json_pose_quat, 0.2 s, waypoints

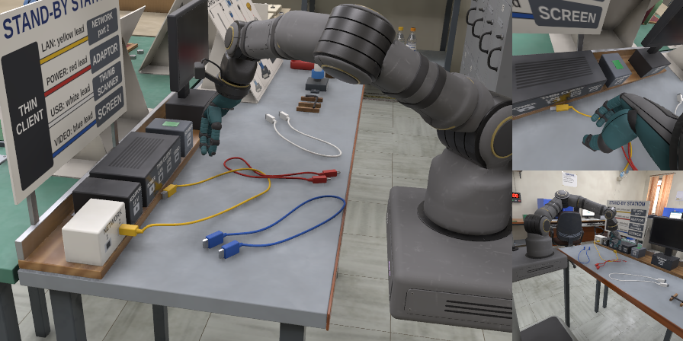R 512 -124 86, 2 48 -88, 49 -77 -41, 24, tips 12 21 105, 18 58 105, 3 58 105. Base. Camera 253 924 552, 14 -89 -43, -99 -17 2
{"arm": {"position": [0.512, -0.124, 0.086], "rotation": [0.236, -0.939, -0.242, -0.071], "gripper": 0.024, "thumb": [0.012, 0.021, 0.105], "index": [0.018, 0.058, 0.105], "middle": [0.003, 0.058, 0.105]}, "base": [0.000, 0.000, 0.000]}

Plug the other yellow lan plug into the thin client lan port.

{"arm": {"position": [0.509, -0.152, 0.079], "rotation": [0.140, -0.938, -0.311, -0.058], "gripper": 0.025}}
